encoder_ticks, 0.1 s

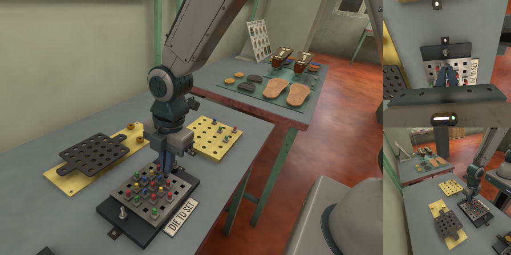R joints -12 30 -4 122 5 27 89, 474 68 66, 0 1 -100, -100 -9 0, 6. Torso joints 544. Base. Camera 208 360 448, 48 -69 -55, -78 -62 9
1906,2394,2003,3440,2107,2359,3061,6,544,0,0,2048

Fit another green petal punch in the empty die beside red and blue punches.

1906,2400,2004,3440,2108,2353,3060,0,544,0,0,2048
